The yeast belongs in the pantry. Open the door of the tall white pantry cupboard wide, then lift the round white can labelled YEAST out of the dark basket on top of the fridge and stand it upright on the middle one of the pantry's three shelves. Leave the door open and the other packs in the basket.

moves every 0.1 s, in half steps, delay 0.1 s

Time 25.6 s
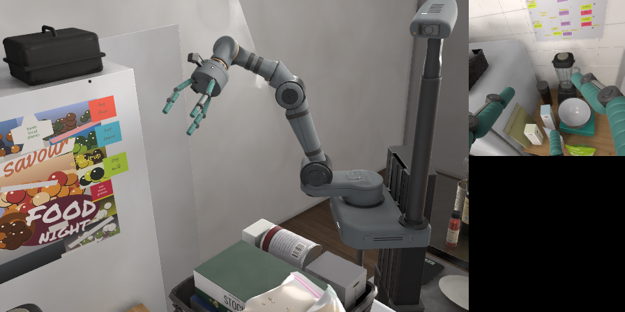C525 R452620560457546422413456523092e532619613

B491513582
B492513581
B493513579
B494513576
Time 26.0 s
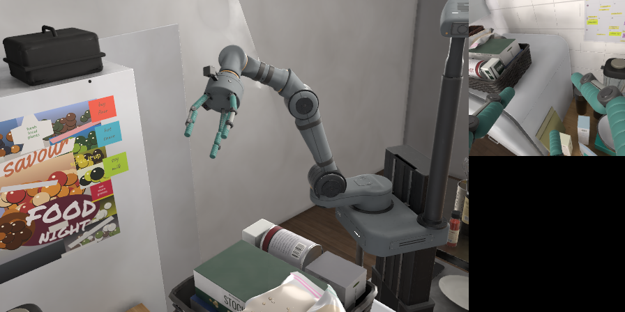C525 R473620518477546414410456500092e537619589

B495513572
B496512567
B496510562
B497509556
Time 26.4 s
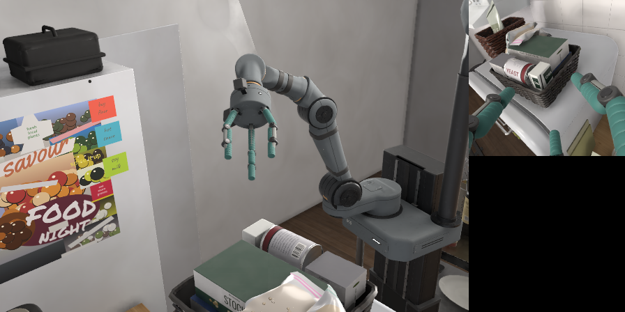C525 R497620486496546411412456482092e545619568

B499508548
B500507540
B500505531
B499504523
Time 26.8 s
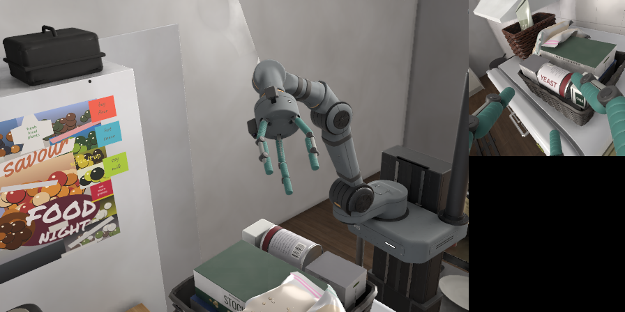C525 R516620468508546412415456470092e553619555

B499502514
hold
hold
hold
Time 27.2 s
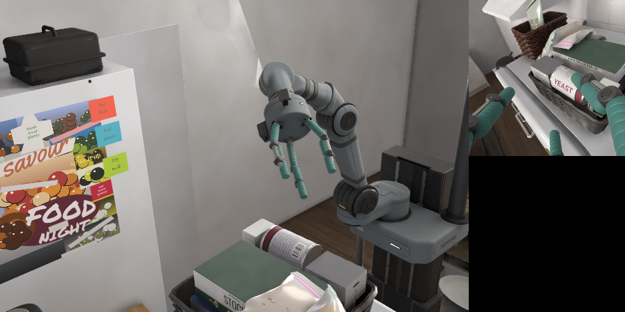C525 R521619464511546412417456467092e556619552

hold
hold
hold
hold
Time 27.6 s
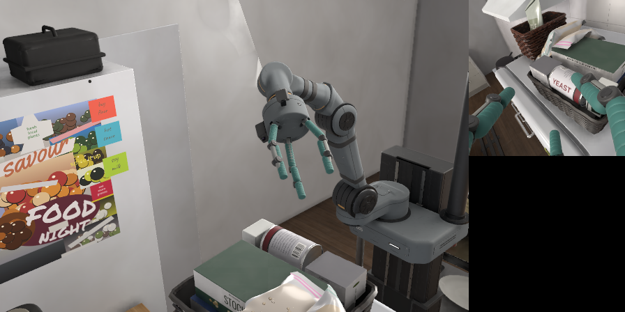C525 R521619464511546412416456467092e555619552

hold
R497504492500500500495
R498506481
R496510464499502497500
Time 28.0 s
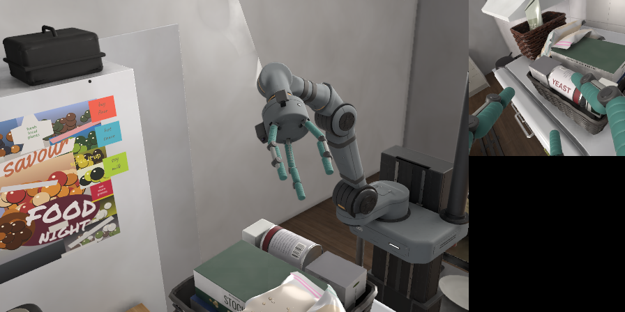C525 R520620463511546412416456467091e555619552

R491516448498504495500
R486522435498506495500
R486526427497506496500
R485524429497504496500
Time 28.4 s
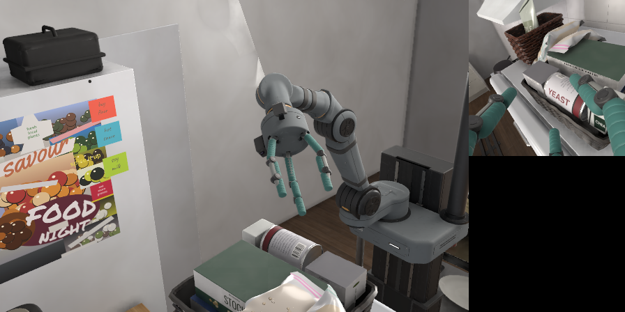C525 R518624451510545411414459469087e554621545

R484520440499504497500
R485518454499504497500
R487516469
R488514480499502497500
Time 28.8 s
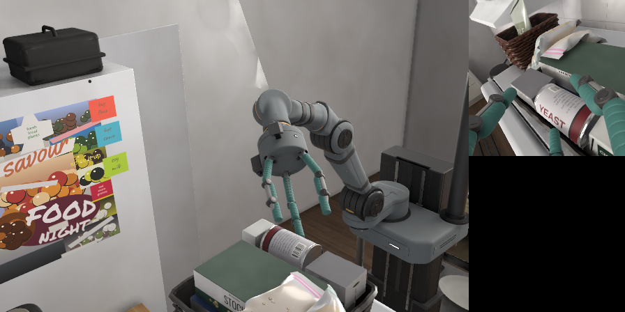C525 R515628440509544411413461471087e550625536

R489512486
R487512486
R487512486500500500500
R488514489503500499500
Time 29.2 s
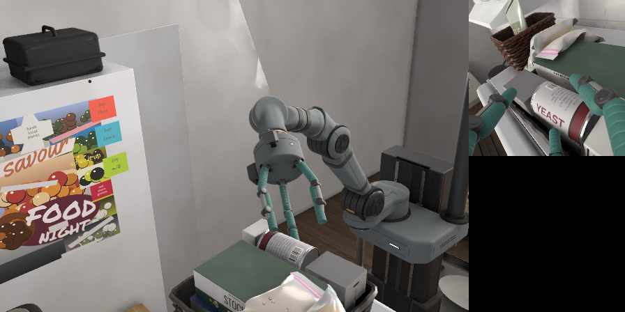C525 R513631437509544411412462472087e547627533

R488512489
R486512488
R488512489
R489510490501500498500
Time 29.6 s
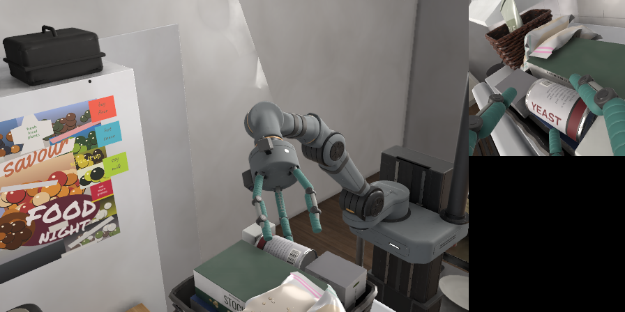C525 R510634434510545411412463471087e544631530

R491508491
R492506494
R495504497
R497506501
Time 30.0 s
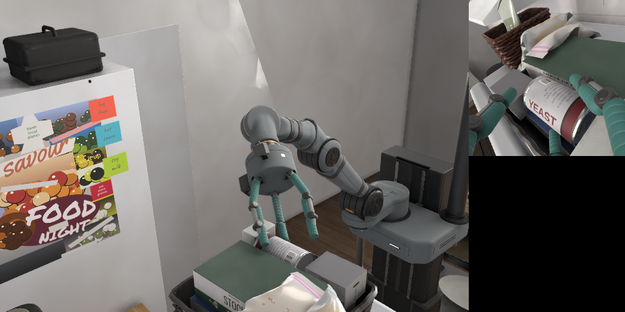C525 R509636433510546412411464471087e541634528

R495510504
hold
R496504503
hold
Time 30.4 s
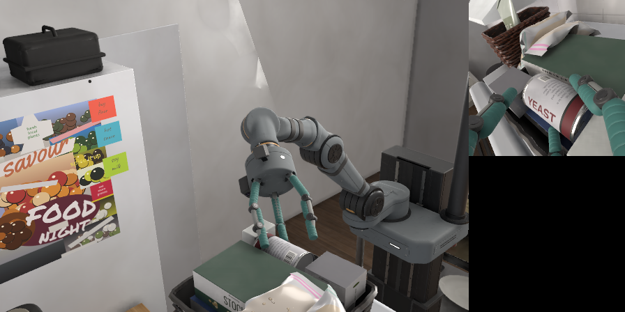C525 R509637433510545412411464471086e542632529

R497500501500500500460
R498500499500500500460
R500500500500500500460
R501500498499500502460
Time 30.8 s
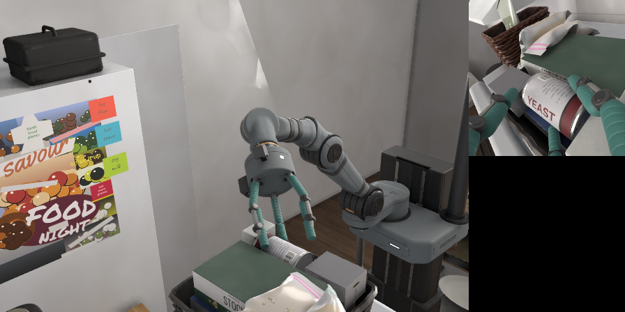C525 R508637434510546412411464471080e542632530

R500500496499500502460
R500502496500500500490
R501502498500500500490
R501502498500500500490
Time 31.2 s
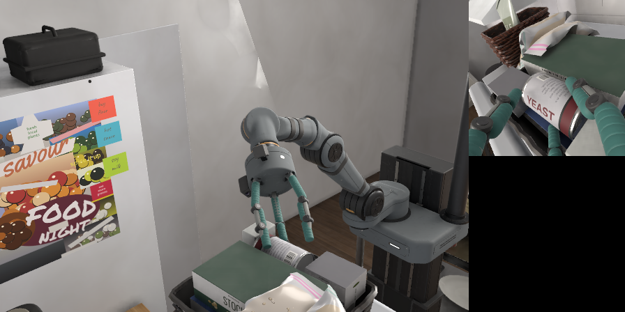C525 R508637434510545411411463471073e542632530

hold
hold
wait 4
R502496501
R505490503499500502500
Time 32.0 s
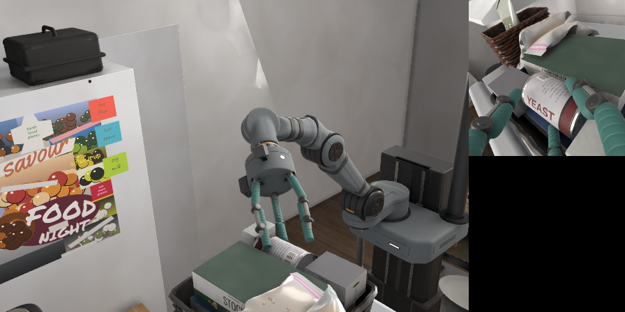C525 R508637434510545411412463472073e543631530

R511480510496500503500
R519470519495500504500
R531460532495500504500
R543458543497500505500
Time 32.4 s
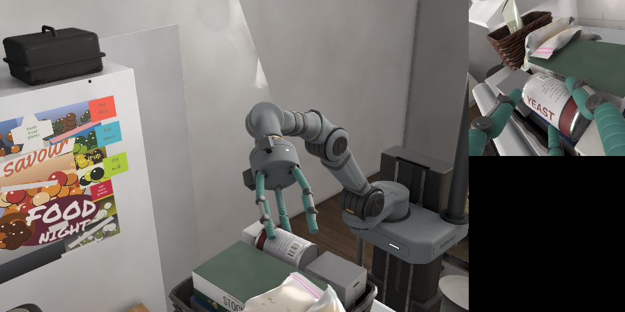C525 R511632436509544410412461472073e546628533

R554462553
R558466557500500500500
R556470553
R545476543
